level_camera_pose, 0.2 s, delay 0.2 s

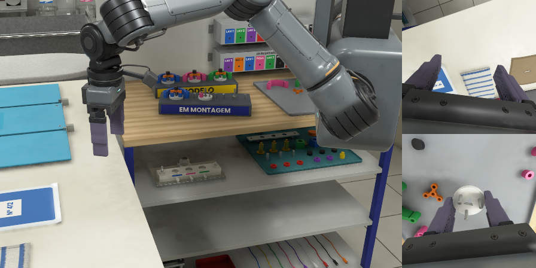R 532 700 2045, 0 100 1, 35 1 -94, 53. L -180 464 973, 0 100 0, -17 0 -99, 94. Base. Camera 770, 1 42 91, 100 -2 0
R633675761500600501535501406053 L455616493500600500483500401094 B500500500

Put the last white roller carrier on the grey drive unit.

R611670752500600500548500412048
